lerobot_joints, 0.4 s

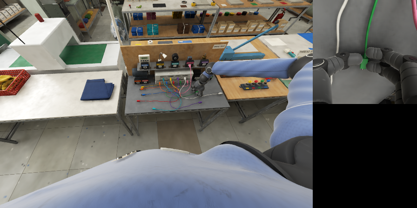R joints 78 53 -112 91 -52 -18 101, 767 -464 6, 18 -8 -98, 90 42 13, 5, tips 0 -16 159, 15 10 159, -15 13 160. Torso joints 877. Base. Camera 125 -13 877, 52 -3 -85, -6 -100 0
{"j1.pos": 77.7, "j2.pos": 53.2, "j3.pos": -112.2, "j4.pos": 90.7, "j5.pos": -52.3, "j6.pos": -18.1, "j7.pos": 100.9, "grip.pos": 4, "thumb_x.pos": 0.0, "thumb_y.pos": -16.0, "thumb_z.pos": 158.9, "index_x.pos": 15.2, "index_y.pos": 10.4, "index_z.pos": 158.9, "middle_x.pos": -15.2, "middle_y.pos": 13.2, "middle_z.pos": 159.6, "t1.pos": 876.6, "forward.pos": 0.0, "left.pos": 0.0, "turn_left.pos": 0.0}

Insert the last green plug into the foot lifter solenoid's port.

{"j1.pos": 80.5, "j2.pos": 54.9, "j3.pos": -112.2, "j4.pos": 92.0, "j5.pos": -54.1, "j6.pos": -15.9, "j7.pos": 93.6, "grip.pos": 0, "thumb_x.pos": 0.0, "thumb_y.pos": -1.1, "thumb_z.pos": 149.7, "index_x.pos": 15.2, "index_y.pos": 0.0, "index_z.pos": 153.1, "middle_x.pos": -15.2, "middle_y.pos": 0.3, "middle_z.pos": 153.4, "t1.pos": 878.0, "forward.pos": 0.0, "left.pos": 0.0, "turn_left.pos": 0.0}
